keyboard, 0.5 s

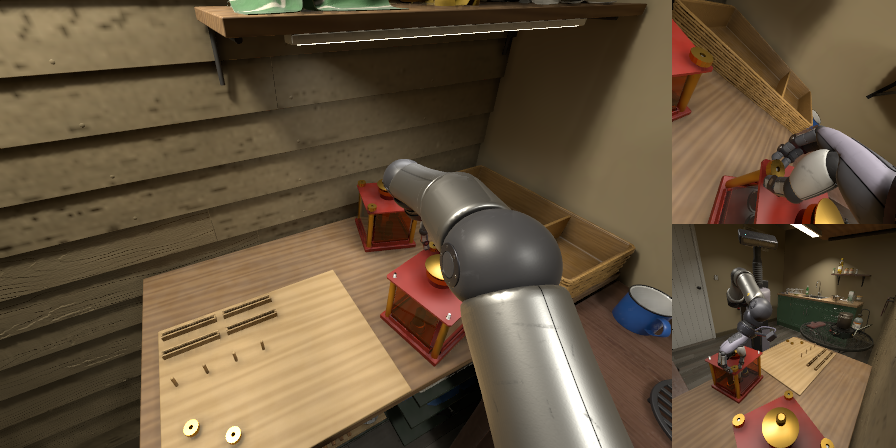R 213 439 493, 0 100 -1, 99 0 14, 17, tips 12 24 105, 20 52 105, 5 53 106, -9 36 47. Base. Camera 594, 0 61 79, 100 0 0

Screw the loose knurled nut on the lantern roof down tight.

> f1 q40 z14 thumb -2 -15 1 index 1 12 0 middle 0 13 0 ring 0 0 2
